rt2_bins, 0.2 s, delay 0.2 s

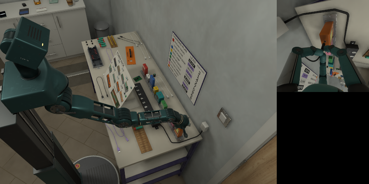R 725 -56 148, 30 31 -90, -80 60 -6, 2, tips 0 -8 136, 10 6 153, -7 4 138. Base. Camera 226 -608 1298, 22 60 -77, 95 -33 1

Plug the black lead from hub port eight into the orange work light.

0 128 128 126 128 128 128 255 128 128 128 128 128 128 128 128 128 128 128 128
